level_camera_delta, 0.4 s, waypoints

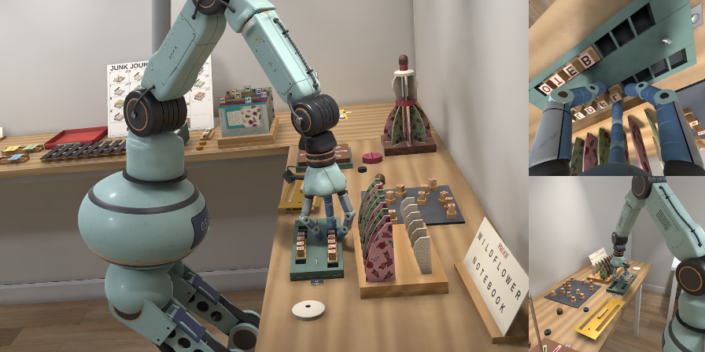R 77 564 1296, 4 100 -1, 91 -3 40, 31, tips 0 -26 146, 18 11 145, -19 12 147. Base. Camera 604, -4 31 95, 99 11 0

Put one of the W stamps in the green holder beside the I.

R500500500500500500492t500507500i499499501m503498500 B500500500
